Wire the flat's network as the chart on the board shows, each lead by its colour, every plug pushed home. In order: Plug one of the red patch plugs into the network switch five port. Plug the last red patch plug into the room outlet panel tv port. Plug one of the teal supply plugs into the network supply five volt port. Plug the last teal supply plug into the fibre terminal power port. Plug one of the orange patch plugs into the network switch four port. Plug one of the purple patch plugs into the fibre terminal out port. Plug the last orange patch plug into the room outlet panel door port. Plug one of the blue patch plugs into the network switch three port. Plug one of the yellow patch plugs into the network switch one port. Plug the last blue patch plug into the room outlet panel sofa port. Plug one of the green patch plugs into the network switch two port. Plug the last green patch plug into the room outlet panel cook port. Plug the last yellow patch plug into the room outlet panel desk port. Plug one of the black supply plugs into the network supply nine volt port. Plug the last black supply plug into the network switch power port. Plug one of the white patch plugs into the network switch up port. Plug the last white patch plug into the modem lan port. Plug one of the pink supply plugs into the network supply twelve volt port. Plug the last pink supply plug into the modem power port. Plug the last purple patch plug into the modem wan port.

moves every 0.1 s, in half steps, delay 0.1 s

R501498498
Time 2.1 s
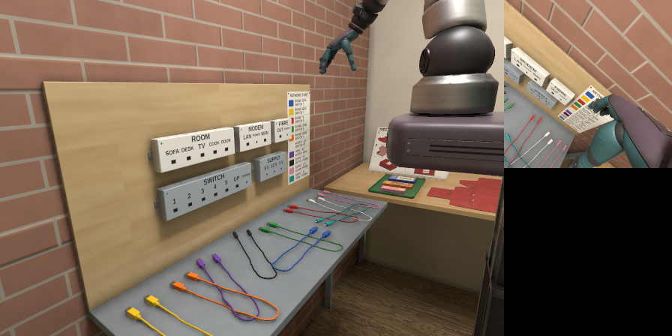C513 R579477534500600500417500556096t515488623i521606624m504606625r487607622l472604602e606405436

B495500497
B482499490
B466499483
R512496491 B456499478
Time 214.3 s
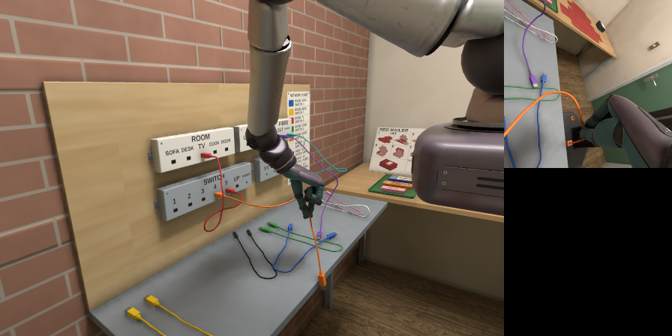C513 R532571427503598483599500514000t516542625i517552626m506545563r490543556l478541551e513452373

R455470478480546499500
R453474477479546501500
R453478477479546501500
R453480477481546502500
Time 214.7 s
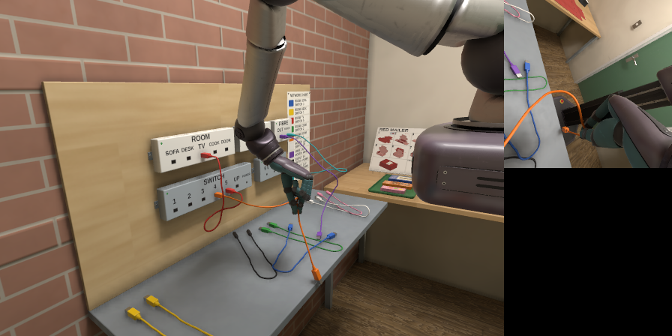C513 R524567423497596473599500489000t515542625i517552626m506545563r490543556l478541551e515451380

R452484476485548504500
R448486474489548504500
R447490472495550502500
R445492471497550501500
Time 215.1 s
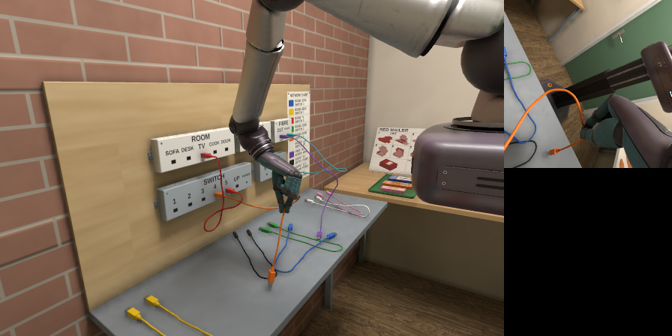C513 R515565419488594469593500464000t515542625i517552626m506545563r490543556l478541551e516452385

R452496476499544502500
R468498484499530502500
R484498492
hold
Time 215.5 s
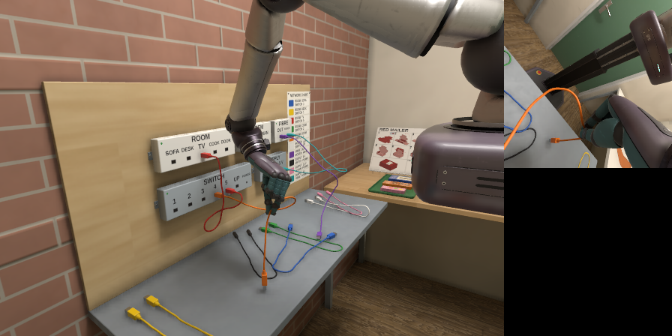C513 R509564416482594471585500447000t515542625i517552626m506545563r490543556l478541551e516452386

hold
hold
hold
hold
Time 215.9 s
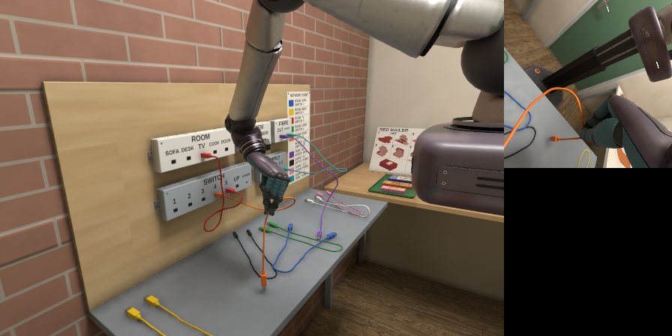C513 R508564416482594471584500446000t515542625i517552626m506545563r490543556l478541551e516452386

hold
R489498495500506500500
R473496487500512500500
R456496481500524500500
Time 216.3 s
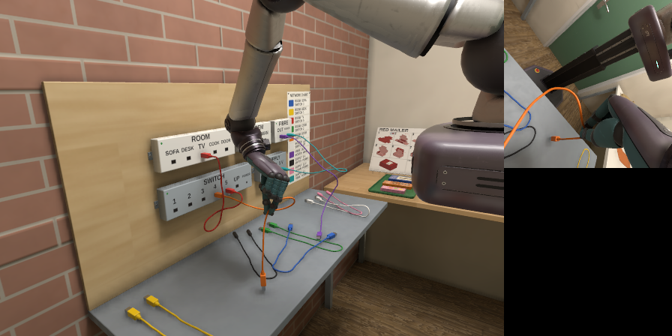C513 R507564416481594472583500444000t515542625i517552626m506545563r490543556l478541551e516452386

R443496474500532500500
R437496474500540500500
R435498473499542502500
R437500474499542502500
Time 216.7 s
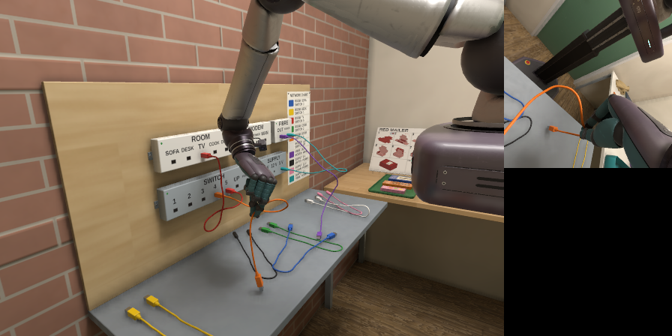C513 R497564412477594476571500430000t515542625i517552626m506545563r490543556l478541551e516452386

R442500478499538502500
R451500482500528500500
R462502486500518500500
R489512495
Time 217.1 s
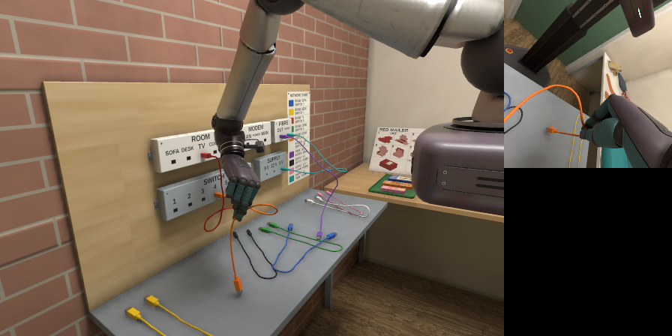C513 R488564409473594480558500419000t515542625i517552626m506545563r490543556l478541551e515453386

R517522502499506502500
R547534512
R567540517
R580544519
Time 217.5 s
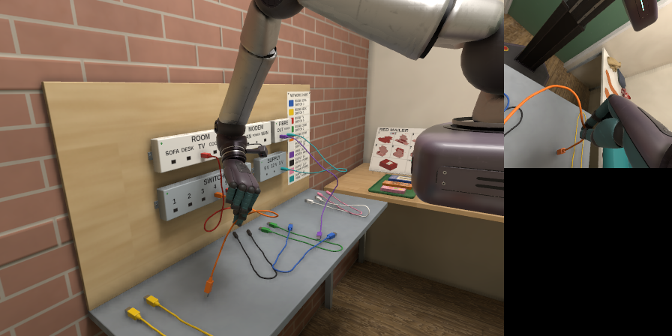C513 R492569410472594481556500417000t515542625i517552626m506545563r490543556l478541551e515454388

R584546519e500520522
R584550519
R582556520
R576560522
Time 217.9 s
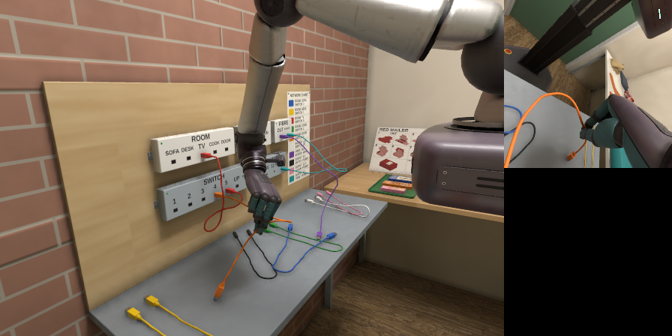C513 R505576413472594481556500417000t515542625i517552626m506545563r490543556l478541551e516458392

R571566524
R564572520
R557576519
R550580516
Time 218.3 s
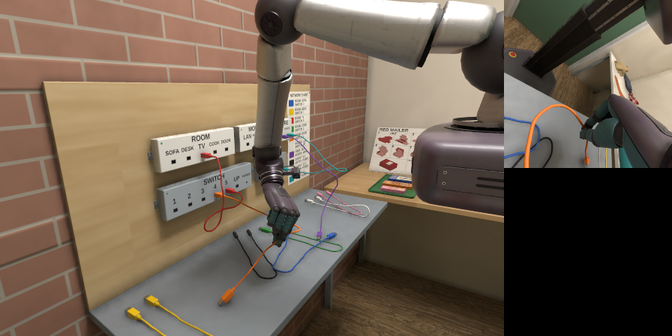C513 R515587416472594481556500417000t515542625i517552626m506545563r490543556l478541551e516465398

R545582513
R538580510
R530574508
R524560505
